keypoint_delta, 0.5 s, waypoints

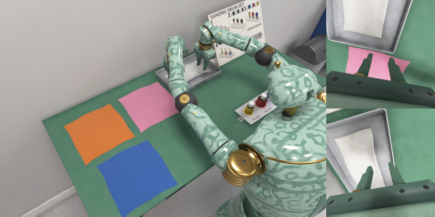R 211 861 1038, -1 100 0, 58 0 -81, 41. L 54 860 929, 0 100 1, 58 0 -82, 41. Base. Camera 958, 0 76 65, 100 0 0

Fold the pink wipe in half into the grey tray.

R499500499501499501501499501 L499500499500500500500500500 B502637500
